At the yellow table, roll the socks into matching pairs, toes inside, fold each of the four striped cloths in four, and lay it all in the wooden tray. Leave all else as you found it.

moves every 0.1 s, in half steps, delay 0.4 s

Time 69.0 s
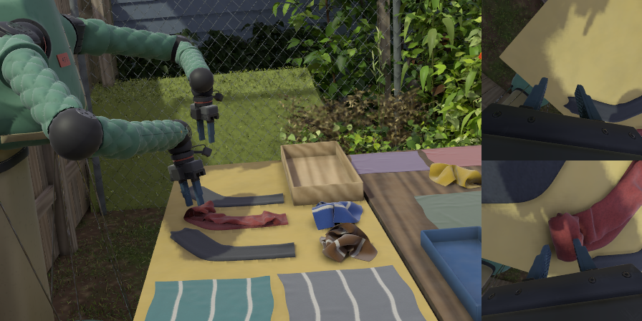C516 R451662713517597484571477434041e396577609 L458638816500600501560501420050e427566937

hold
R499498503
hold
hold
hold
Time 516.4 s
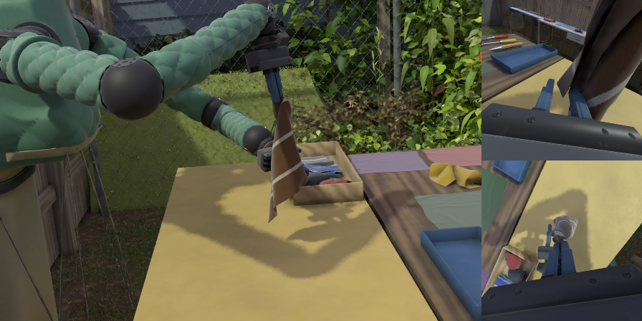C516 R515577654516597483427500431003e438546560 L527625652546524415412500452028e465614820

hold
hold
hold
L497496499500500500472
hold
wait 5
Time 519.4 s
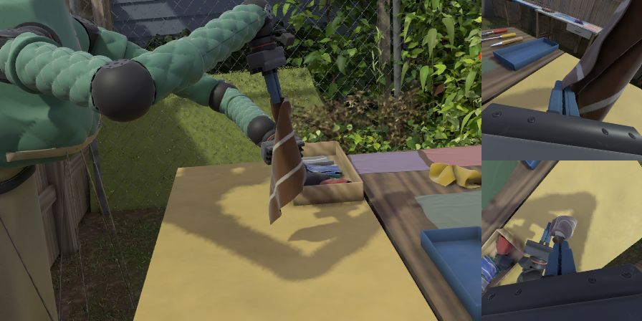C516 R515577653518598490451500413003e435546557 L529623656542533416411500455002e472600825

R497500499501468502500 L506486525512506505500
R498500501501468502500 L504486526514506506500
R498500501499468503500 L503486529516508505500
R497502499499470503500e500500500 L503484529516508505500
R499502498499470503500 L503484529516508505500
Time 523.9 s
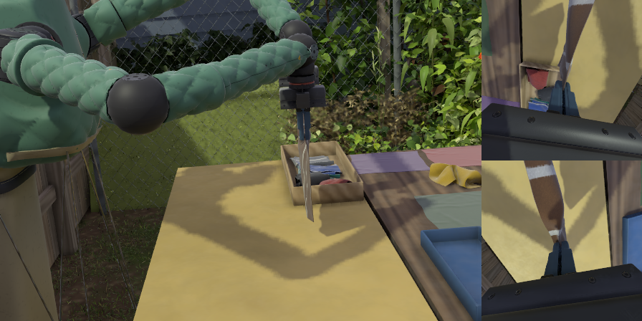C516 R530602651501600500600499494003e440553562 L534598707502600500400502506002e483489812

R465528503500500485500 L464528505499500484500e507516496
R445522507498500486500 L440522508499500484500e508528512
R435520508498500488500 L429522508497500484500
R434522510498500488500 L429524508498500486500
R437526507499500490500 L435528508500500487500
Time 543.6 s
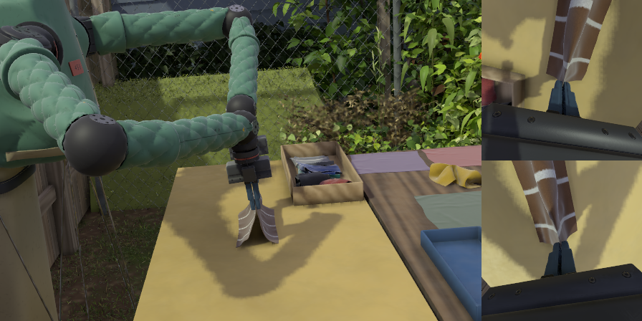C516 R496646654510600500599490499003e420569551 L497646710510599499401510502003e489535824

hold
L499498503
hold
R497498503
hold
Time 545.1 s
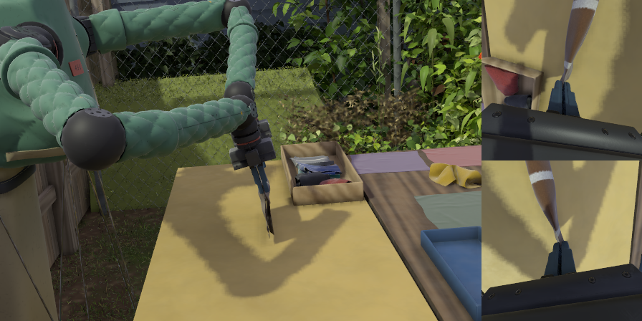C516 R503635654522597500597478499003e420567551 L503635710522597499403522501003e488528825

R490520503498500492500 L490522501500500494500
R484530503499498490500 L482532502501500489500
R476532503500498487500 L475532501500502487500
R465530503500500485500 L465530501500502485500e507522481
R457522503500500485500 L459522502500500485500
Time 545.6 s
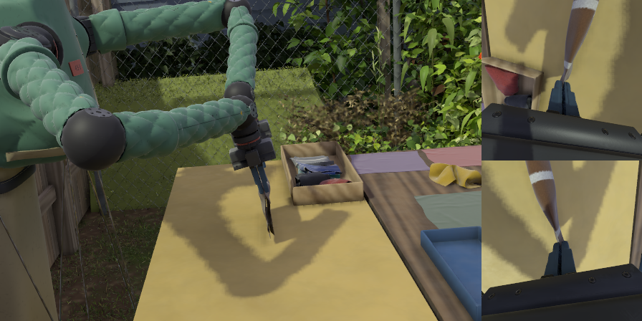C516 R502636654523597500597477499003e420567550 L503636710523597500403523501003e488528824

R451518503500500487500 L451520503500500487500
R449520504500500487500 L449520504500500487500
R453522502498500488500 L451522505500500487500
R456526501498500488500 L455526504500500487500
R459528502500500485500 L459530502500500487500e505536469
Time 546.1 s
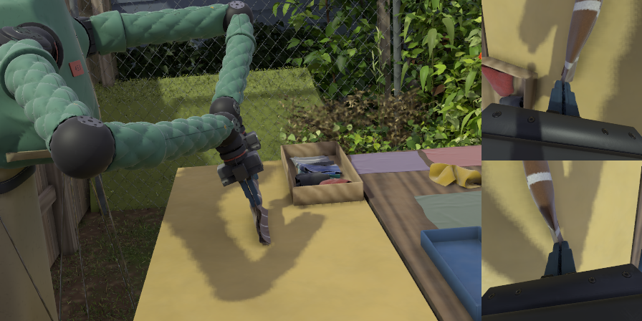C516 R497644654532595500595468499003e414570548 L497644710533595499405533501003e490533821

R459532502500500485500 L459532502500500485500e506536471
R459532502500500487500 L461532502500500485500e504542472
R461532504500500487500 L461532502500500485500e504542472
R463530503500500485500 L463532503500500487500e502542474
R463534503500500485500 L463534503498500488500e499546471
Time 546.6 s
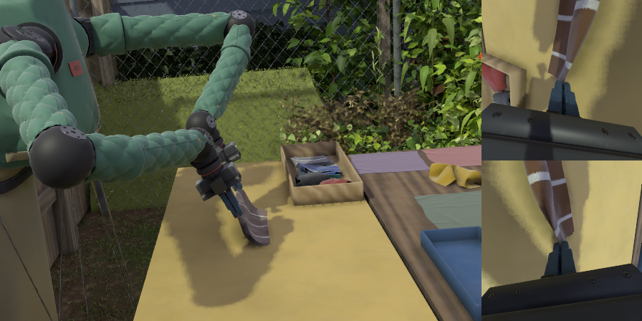C516 R484651654544590500590456499003e405573545 L484651710544590500410544501003e491541815

R463536503500500485500 L463536503500500485500e501546468
R465534503498500486500 L466534504500500485500e498546467
R473526502499500490500 L473528502499500490500e498536473
R482518502500500492500 L482518502500500492500e499526484
R490508501 L490508503
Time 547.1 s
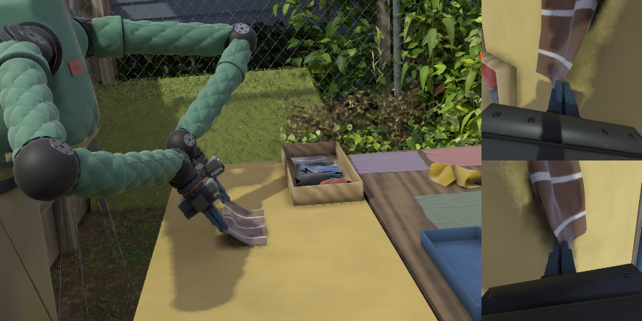C516 R474660654555584500584445499003e398578544 L475661710554584500416554501003e491552808

hold
hold
R499498503
hold
hold
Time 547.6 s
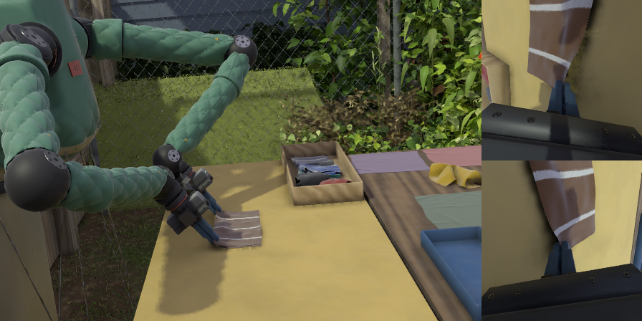C516 R468667654562579499579438500003e393583544 L469667710562579499421562501003e491560803

hold
R498498501
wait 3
R492494502500500500518 L492496502500500500518
R486492502 L486492502
R480490502501500502500 L480490502
R475488501 L475488501499500503500
R473488502499500504500 L471488503499500504500
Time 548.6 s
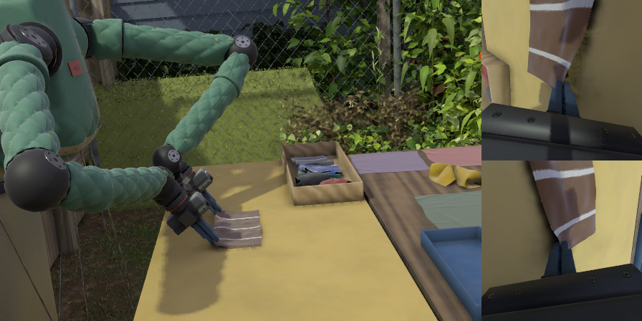C516 R468667654562579499579438500003e393583544 L469667710562579499421562501003e491560803

R474488504 L473490502
R478490505 L478492503501500502500e502498493
R484494503501500502500 L484494503501500502500
R492496500
R496496501 L496498501
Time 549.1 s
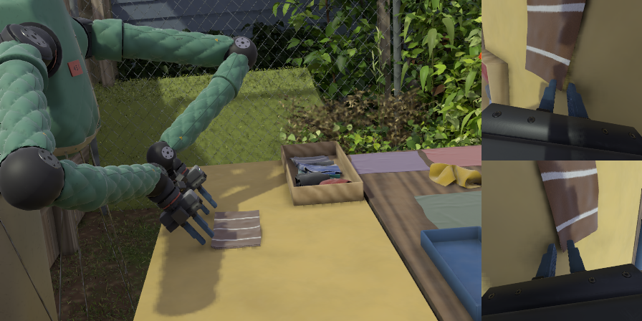C516 R463665654560580499580440500021e391581542 L463665710560580499420560501021e491561803

hold
hold
R497488503500504506526e515492502 L506486500500504506526
R495476504502510512500 L516476499500510513500
R494466506503516516500 L527466498497518518500
R492464509504522520500 L532464494498522521500
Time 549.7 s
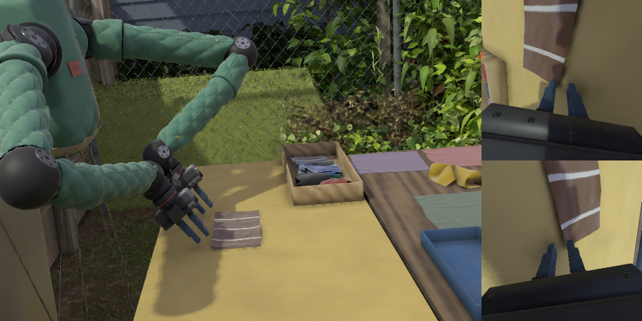C516 R460664654559581500581441499021e390581542 L461664710559581500419559501021e491561801

R495468512504524520500 L537468491500526521500e502422539
R498474513507526517500 L540474487502530518500
R498478515509528516500 L541476485502530518500
R499480517509528514500 L541480485503530518500
R500480521509528514500 L543480484503530516500
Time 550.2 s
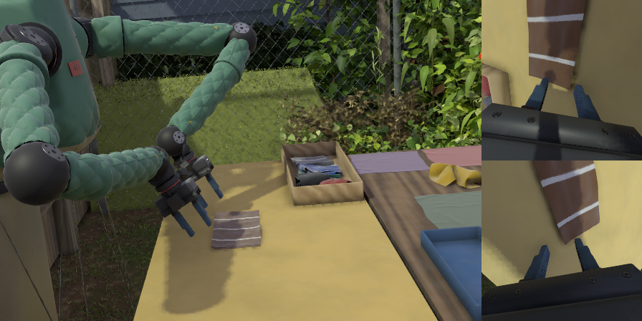C516 R459658655548588495587452487047e394579543 L467658709547588492413548512047e491550810

R498484521508528512500 L541484483503530516500
R499488523508528512500 L538486480501530516500
R501490523508528512500 L533488479502530514500e500474494
R501494525508528512500 L529492480504530513500e501496496
R501496525509530510500 L526496481504532513500
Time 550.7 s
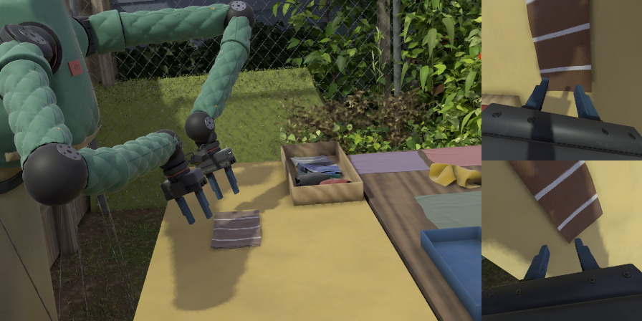C516 R459653659533594492586466462047e401581546 L479653705529594484414533538047e491532814

R504498526510530505500e522514516 L525498480504532511500
R508498525511530503500 L522498476505532509500
R508498527512532505500 L519498473507532508500
R511498528510532505500 L517496474505532509500
R514498531509530503500 L516496476506534511500
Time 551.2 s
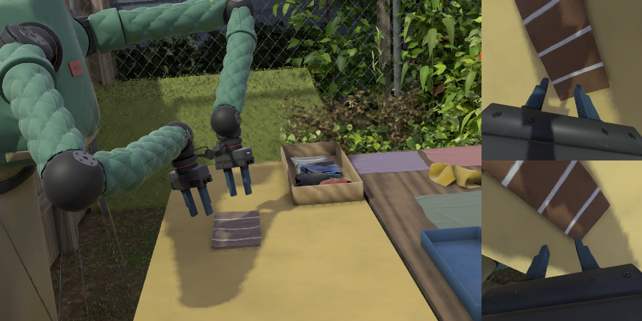C516 R460652665522597492575478438047e408587551 L487652699511598481424521562047e491525812

R515500529509530503500 L514498479505534511500
R515498527511530503500 L508500479507532508500
R512498526511532503500 L502500479507532508500e506526465
R512502524509534501500 L498502480506532506500e505526463
R511506522506532500500 L498502482504532505500e504530467
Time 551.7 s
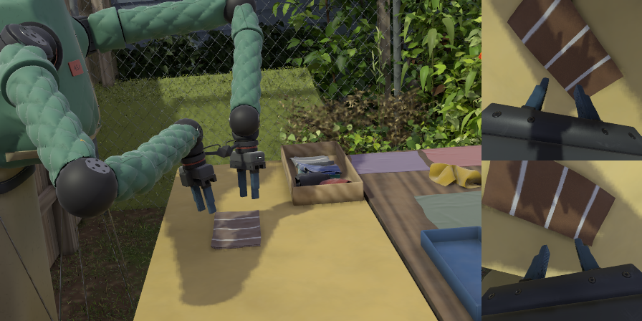C516 R464652672516599496555488418047e412592556 L493652692497599485445511582047e492523804

R513508521506532498500 L497508482503534503500e504532472
R513512521504534499500 L495512485503534501500e504536465
R512518519504534499500 L493518485503534501500e503536463
R512516517503532497500 L494516487503532501500
R509516514503526497500 L493516490503526501500
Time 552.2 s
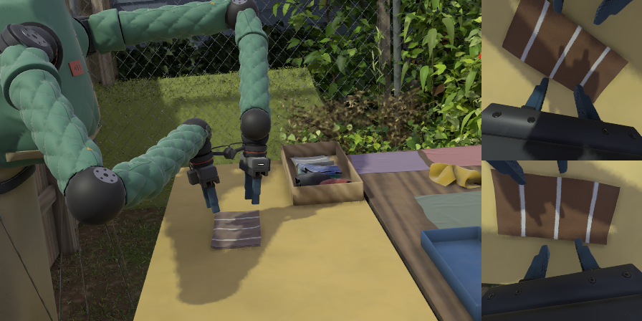C516 R467653677514599500531495405047e415598561 L494653687488599492468504595047e493527796

R505510509502518499500 L494508494503518501500
R502502506502508499500 L495502497
R499498504 L496500499500504500500
hold
hold
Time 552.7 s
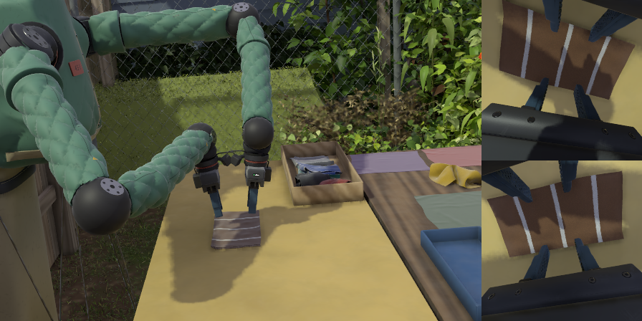C516 R470658682515599499503499400047e416605566 L493657683484599498496501600047e494533789

R498504501 L499504503
R498514501 L499512503
R498522501 L499522503502498499500
R499528503 L501526502e500524485
R501530502 L498530501
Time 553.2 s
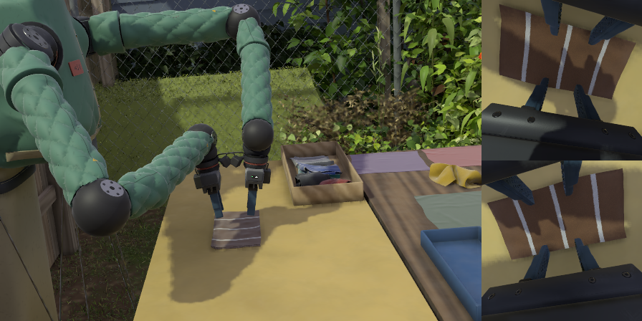C516 R471658682515599500499500400047e415606566 L493658682484599500501501600047e494534788

R500528500e501504502 L498528501
R498520501 L497522503
R499512503 L499514503499500498500
R499506503
L498500501
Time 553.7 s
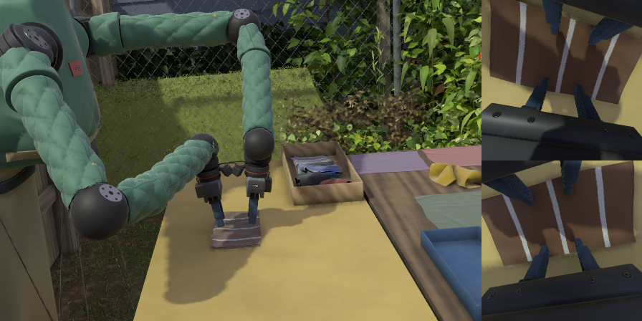C516 R471665682515599500500500400047e414608567 L493664682484599500500500600047e494538786

hold
hold
hold
R499500503 L499498503
R499502503 L497502503
R499502503 L496504501
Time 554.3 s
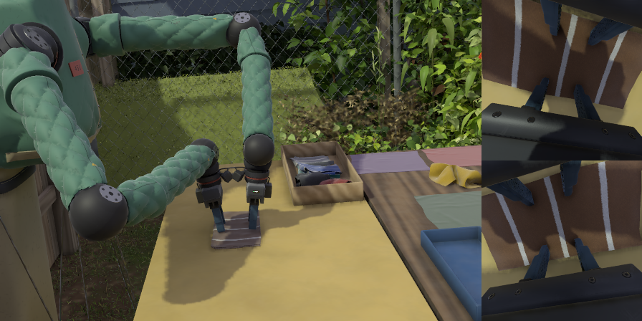C516 R471669682515599500500500400047e414609567 L493669682485599500500500600047e494541785

R498502501 L496502501
hold
hold
R499498503
hold
hold
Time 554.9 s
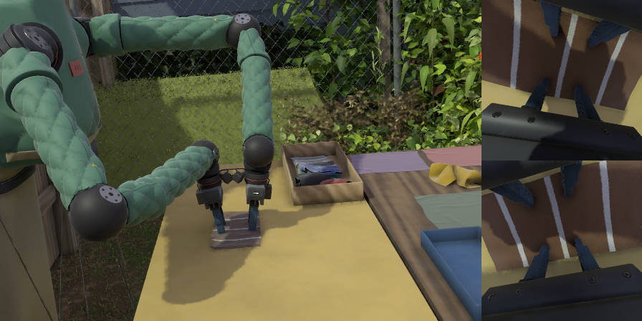C516 R471670682515599500500500400047e413609567 L493670682485599500500500600047e494541785

L499500503
R499500503 L499502503
R499502503
hold
hold
L496502501
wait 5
R499502503499500498490 L497502503500500500490
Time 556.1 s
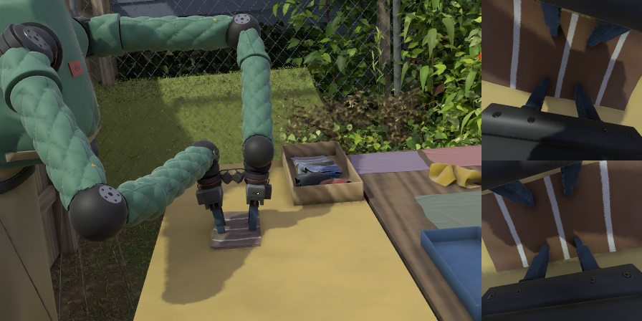C516 R471670682515599500500500400047e413609567 L493670682485599500500500600047e494542785

R499502503499500498490 L497502503500500500490
R498502501500500500490 L496502501500500500490
R498502501500500500490
R498502501500500500490
R498502501500500500490
R498504501500500500490 L499502503500500500490
R499502503500500500490 L499502503500500500490
R499502503498500501491 L497502503500500500490
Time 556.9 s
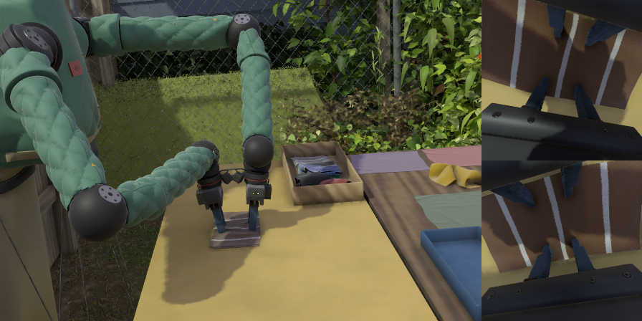C516 R472670682516599500500500400032e413609567 L493670682485599500500500600047e494542785

R499502503498500501493 L497502503500500500490
R499502503500500500495 L497502503500500500490
L499502503500500500491
L499502503500500500491
L499502503500500500495
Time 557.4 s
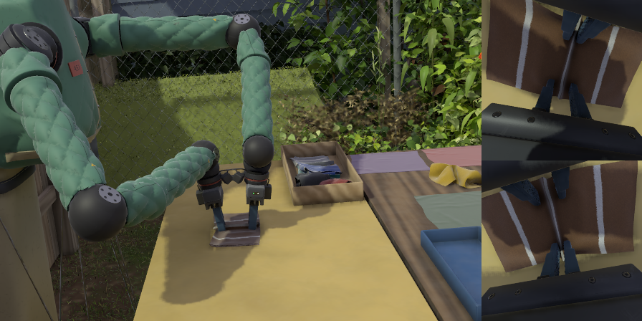C516 R472670682515599500500500400010e413609567 L493670682485599500500500600028e494542785

L499502503500500500495
R498504501
hold
hold
R498502501 L497502503500500500490
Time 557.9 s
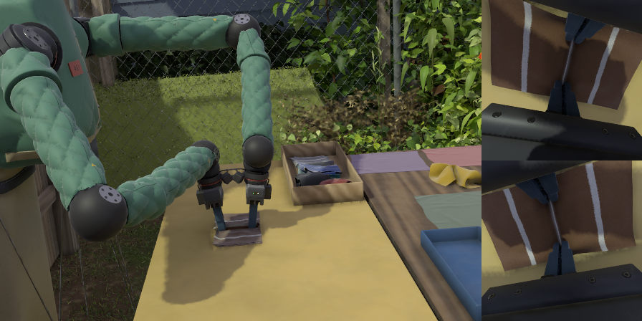C516 R472670682515599500500500400003e413609567 L493670682485599500500500600004e494542785

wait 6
R498504501
hold
L499504503
hold
R498502501 L499502503
hold
R499504503
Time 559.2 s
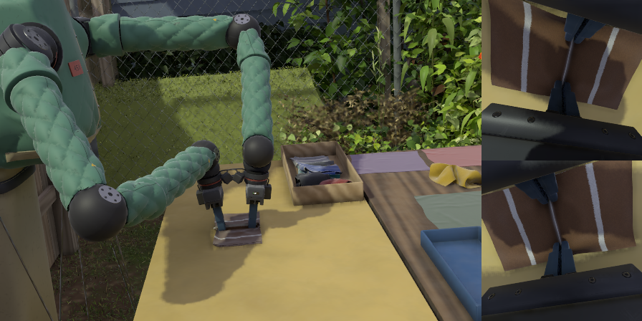C516 R472670682515599500500500400003e413609567 L493670682485599500500500600004e494542785

hold
hold
R498502501
hold
hold
hold
hold
R498504501
hold
hold
hold
R498502501
hold
hold
hold
R499504503
hold
hold
R498502501
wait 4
R498504501
hold
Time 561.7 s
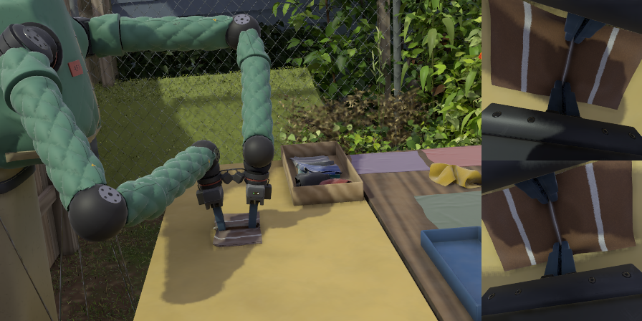C516 R472670682515599500500500400003e413609567 L493670682485599500500500600004e494542785

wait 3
R499492503 L497492503
R497478503 L497478503
R497462503 L498462501
R499450503499500498500 L498450501e501480502
R499444503 L497446503e502476506
R497448503e510488499 L497448503e500480506
R497460503e512486498 L497458503e499488504
R499470503 L499470503e500496500
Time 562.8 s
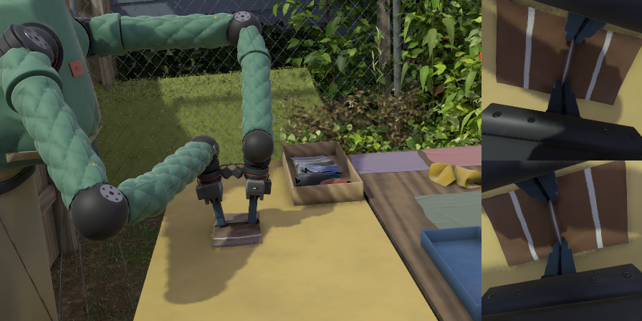C516 R472665682515599500500500400003e414608567 L493665682485599500500500600004e494540786

L498486501e500504500
R498494501 L498494501e500508494
hold
L499496503500500500500
hold
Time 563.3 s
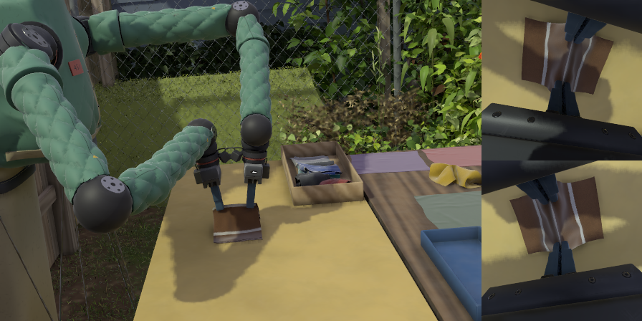C516 R472655682516599500500500400003e416604566 L492655682485599500500500600004e494532788

hold
R499486503 L499486503
R499472503 L498472501
R499458503 L498456501
R497450503 L498450501e499480503
R497444503 L499444503e499480503
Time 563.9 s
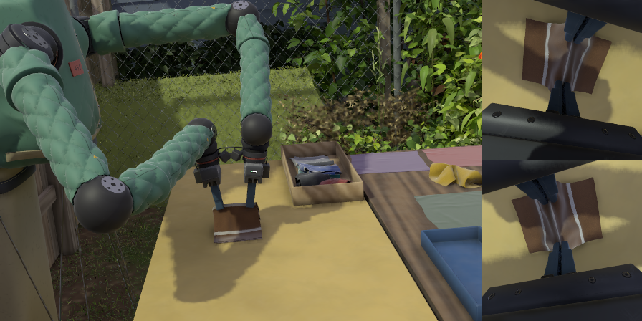C516 R472654682516599500500500400003e417604566 L492654682485599500500500600004e494531788

R498446501 L497444503e498480507
R499446503 L499444503e498482507
R499446503 L499446503e497480505
R499444503 L498444501e497480505
R499446503 L496448501e497482505
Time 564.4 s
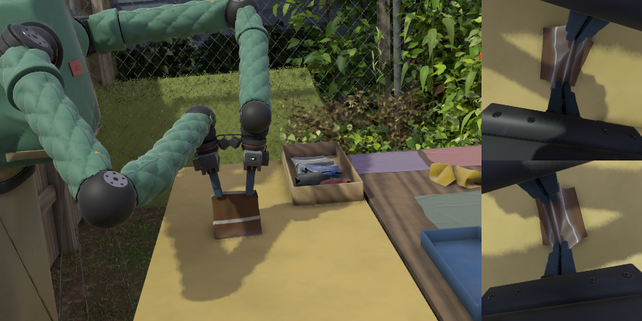C516 R472644682516599500500500400003e419601565 L492644682485599500500500600004e494525791

R497458503 L496458501e499490503
R497470503 L499468503e499496498
R499482503 L499484503
L499492503
hold
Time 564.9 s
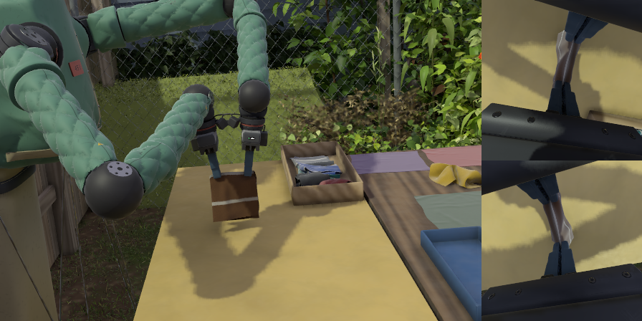C516 R472630682516599500500500400003e423596565 L492630682485599500500500600004e492516794

hold
hold
hold
hold
hold
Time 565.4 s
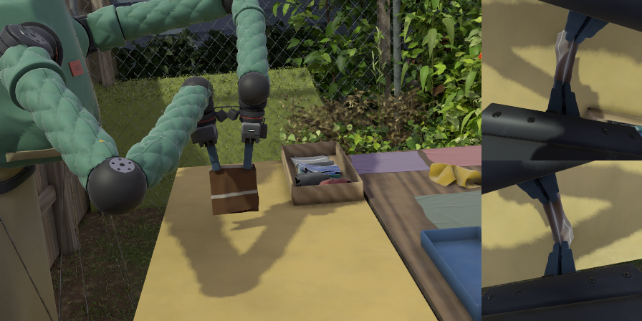C516 R472626682516599500500500400003e425595566 L492626682485599500500500600004e492514794

hold
hold
hold
hold
hold
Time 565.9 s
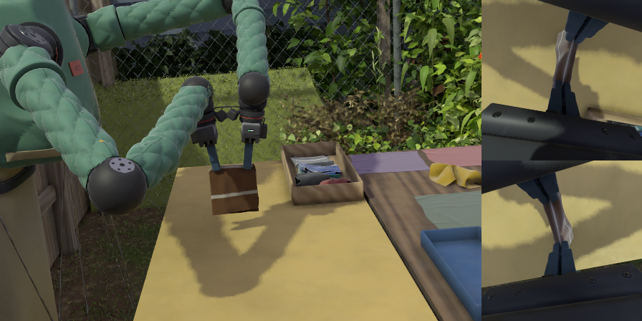C516 R472626682516599500500500400003e425595566 L492626682485599500500500600004e492514794

hold
hold
hold
hold
B500504500
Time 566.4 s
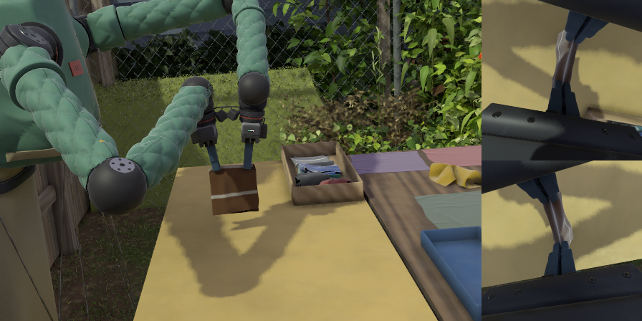C516 R472626682516599500500500400003e425595566 L492626682485599500500500600004e492514794

B500514500
B500528500
B500541500
B500551500
B501559499
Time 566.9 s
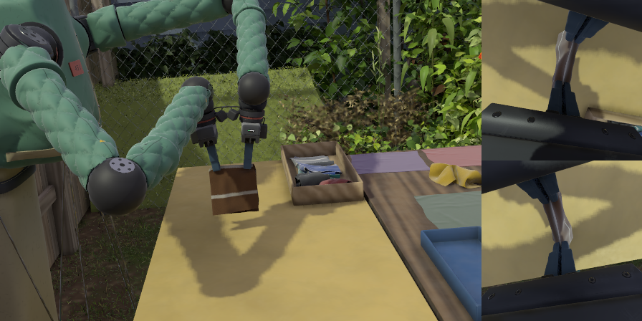C516 R472626682516599500500500400003e425595566 L492626682485599500500500600004e492514795

B501565500
R499500496 B500563501
B500560501
B500556501
B499546501
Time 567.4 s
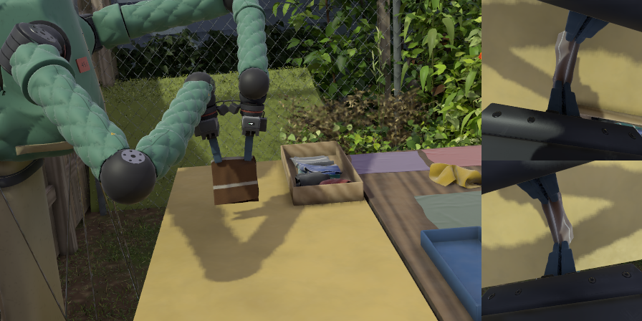C516 R472626702516599500500500400003e427596590 L493626702485599500500500600004e493514819

B499536502
B500522501
hold
hold
hold
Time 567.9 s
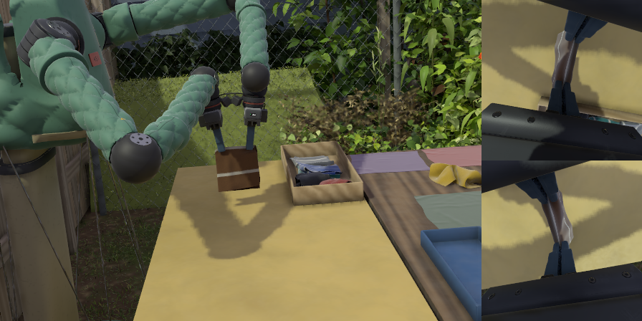C516 R474626735516599500500500400003e427595618 L495626735485599500500500600004e494514847

hold
hold
hold
hold
hold
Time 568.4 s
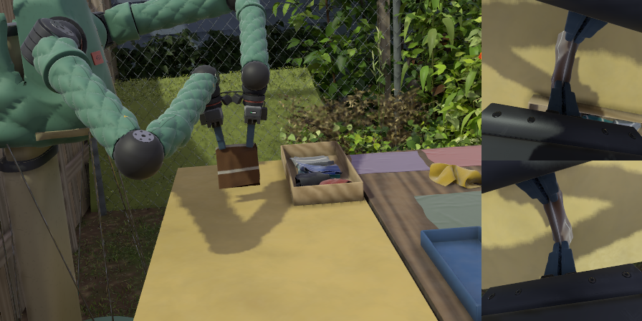C516 R474627740516599500500500400003e427595624 L495627740485599500499499600004e494514853

hold
hold
hold
hold
hold
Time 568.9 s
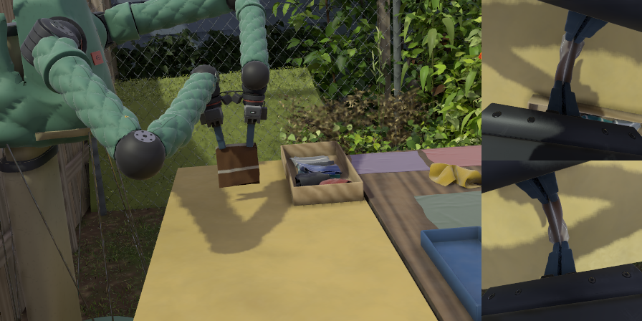C516 R474626741516599500500500400003e428595624 L495626741485599500499500600004e494514853

hold
hold
R502494508500494500500 L502494514500494500500
R509490516500486500500 L508490527500486500500
R517486526500478500500 L516486543500478500500
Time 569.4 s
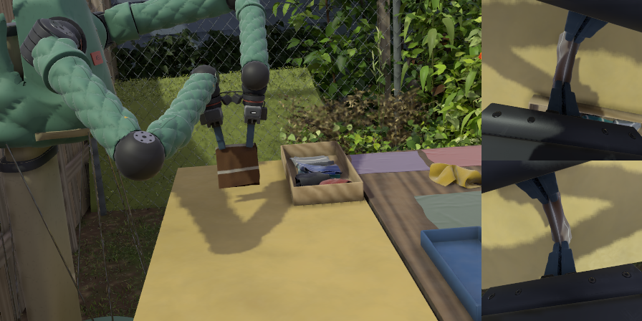C516 R474626740516599500500500400003e428595624 L495626741485599500499500600004e494514853

R521484533500472500500 L518484553500472500500e495494544
R526482536500470500500 L522482558500470500500e492488549
R526484538500470500500 L522482556500470500500
R528486535500470500500 L522486556500470500500
R528488537499470498500 L522488556500472500500
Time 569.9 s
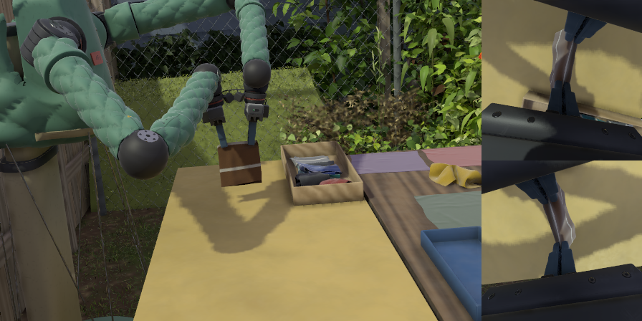C516 R476625743516599501509500400003e431595626 L497625745485599499490500600004e494513859

R529490539499470498500 L522488558500472500500e489498552
R532490542499468498500 L523490562499470498500e486492555
R535488544497470499500 L524490564499468498500e485496553
R535490546497470499500 L524492564499470498500e485502553
R536490548499470498500 L524490564497470499500e483502553
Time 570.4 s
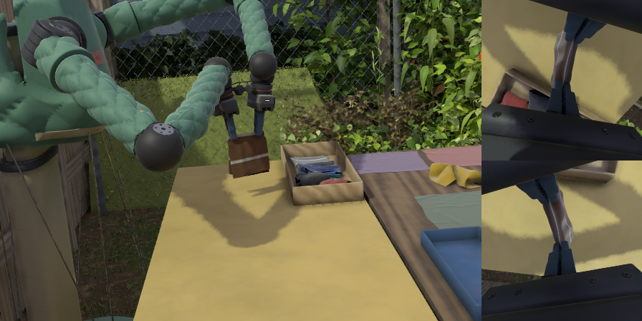C516 R484622752515599505536500407003e439593632 L503622760485599495464500593003e490509873

R538492547499470498500 L524490564497470499500e481500554
R540490548499470498500 L525492566499470498500e481504554
R543490550499470498500 L526492565499470498500e482508550
R545492549499470498500 L529494566499470498500e480506550
R545494549497470499500 L528494564500470500500e481506546
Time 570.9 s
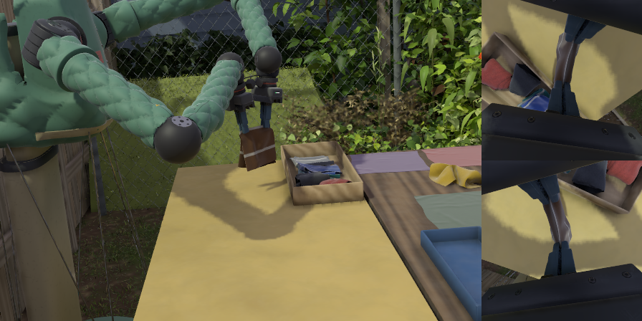C516 R493620764514599508560498420003e450592642 L510620776489599490440501580003e485505889

R545496551497470499500 L530494564500470500500e482510543
R547494550499472498500 L531494559499470498500e482528550
R551496551499472498500 L535496560499470496500e480542557
R553496550499472496500 L536498562499472496500
R558498551498474494500 L540498561498474494500
